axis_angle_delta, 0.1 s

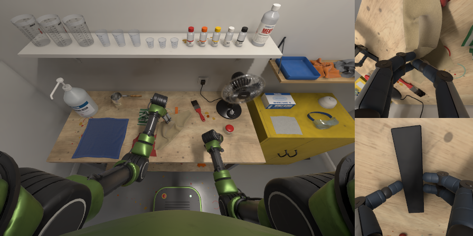R 443 -250 905, 0 0 -100, -43 90 0, 32, tips 0 -27 129, 12 23 131, -12 23 131. L 577 71 1039, -13 -31 -94, 68 66 -32, 0, tips 0 4 145, 12 -5 146, -12 -5 146. Base. Head 0 58. Camera 103 0 1836, 53 0 -85, 0 -100 0

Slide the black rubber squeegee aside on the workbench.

right position: -0.6 -2.8 0.0; rotation: 0.00 -0.04 1.00 5.1; gripper: 1.8; thumb: 0.0 0.2 -0.1; index: 0.0 -0.2 0.0; middle: 0.0 -0.2 -0.1
left position: 0.0 0.0 0.0; thumb: 0.0 -3.1 -2.2; index: 0.0 2.6 -1.5; middle: 0.0 2.5 -1.5
base: 0.0 0.0 0.0
